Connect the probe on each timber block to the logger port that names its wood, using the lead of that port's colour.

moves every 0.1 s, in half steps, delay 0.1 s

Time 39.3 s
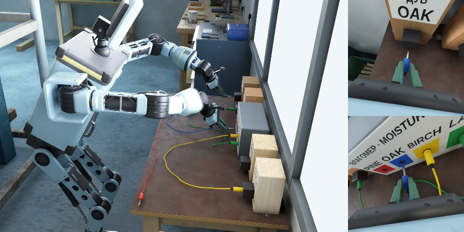C527 R567710632564574520490534406014e486648563 L579708733563578504489514402015e476641755

R510502500 L508500500
R510502500 L510500500
R510500500 L510500500
R510500498 L510500500
R510500498 L510500498
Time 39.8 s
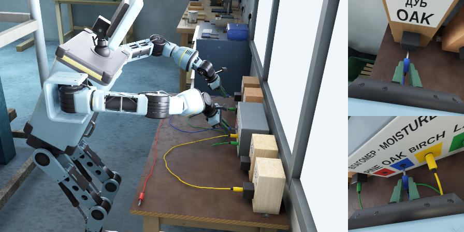C527 R570710632564574520490534406014e486649565 L582709733563578504489514402015e478641753

R510500500 L510500498
R512502499 L514500499
R514502499 L516502498500502500500
R510500500 L512502497
R512498497 L510502498500500500500
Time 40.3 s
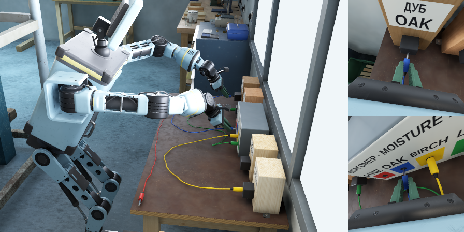C527 R573710632564575520490534406014e486650566 L585708733563578504488514402015e479642751

R516500498500500498500 L514502497
R518500498 L516502498
R518500498 L516502498
R518500498 L514502497
R522500497 L518502496
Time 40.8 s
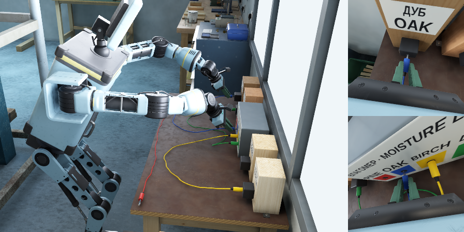C527 R574710632563575520490533406014e486651568 L587708733563578504488514402015e481643749

R522500497 L522502497
R526500496 L524504497
R528500496 L526504496
R530500495 L524504497
R528500496 L524504497
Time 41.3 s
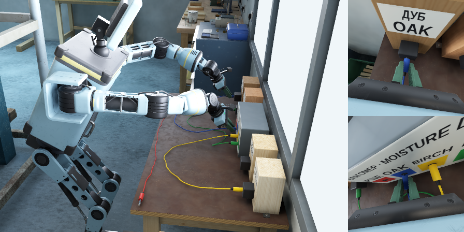C527 R576710632562575520490533406014e486652571 L589708733562578504489514402015e483643746

R528502496 L524504497
R528502496 L524504497
R528502496 L528504496
R532502497 L530504495
R534502496 L532504495
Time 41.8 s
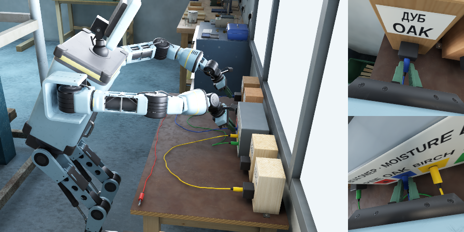C527 R578710632562576520490533406014e486653573 L590708733561579504489514402015e484644745

R510508500500500502500 L510510500500500502500
hold
L510510500
hold
hold
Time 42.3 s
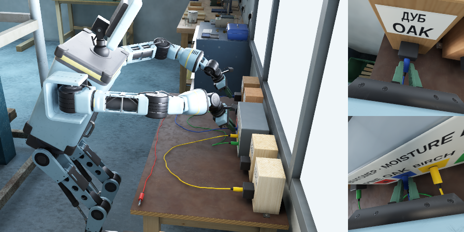C527 R578710632561577521490533406014e486653573 L590708733560580505489514402015e485644745

hold
R510508500
R504508501 L506508501
R498508500 L500508500
L498506500
hold
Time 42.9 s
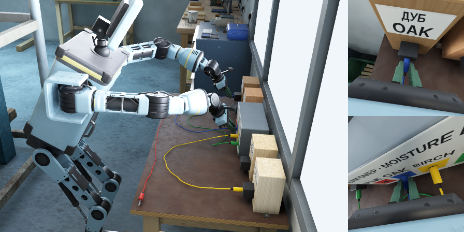C527 R578710632562576520490533406014e486652571 L590708733561579505489515402015e484644746

hold
R500500500500500500500 L500500500500500500500
hold
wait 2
R500500500500500500516 L500500500500500500516
hold
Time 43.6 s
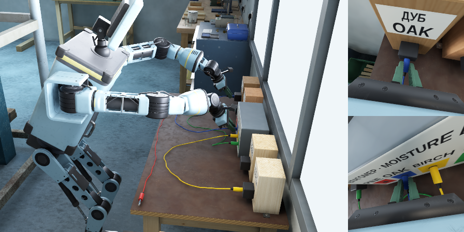C527 R578710632562576521490533406014e486652571 L590708733561579505489514402015e484643746

hold
hold
hold
R494492499498502500500 L494490501
R485480499498504500500 L486478501500496500500
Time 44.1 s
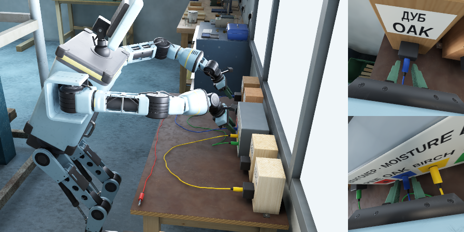C527 R577710632562576520490533406030e486652571 L589708733561579505489514402031e484643746

R468466485498510500500 L465468500498488500500
R447460467496518501500 L446462496499482502500
R432470444494526499500 L433472493499474502500
R425488425494532499500 L428490490498468500500
R425498415492534502500 L429500488498468500500
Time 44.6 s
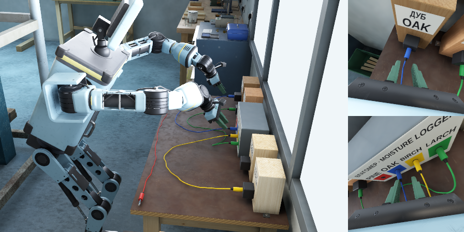C527 R564702622564576507475530408030e486643560 L576701732559580513505513401031e477637753

R428500412493534504500e484472440 L435502486496468501500e485490516
R429500408493534504500e480472441 L437502486496468501500
R429502408493532504500e478480441 L437502486496468501500
R429502408493532504500e480488447 L437502486496468501500
R427504406493534504500e478492448 L437504486498466500500
